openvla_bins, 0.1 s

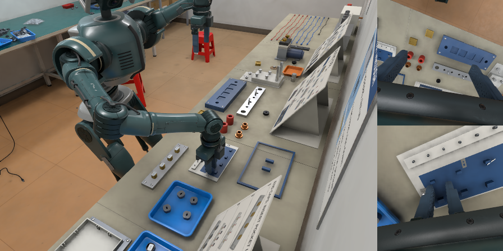R 81 151 967, 6 77 63, 62 -52 59, 21. L 53 -337 1114, 3 80 60, 39 -56 73, 110. Base. Camera 725, -3 -80 -60

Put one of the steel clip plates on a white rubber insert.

127 128 128 128 126 127 48 128 128 128 128 128 128 255 128 128 128
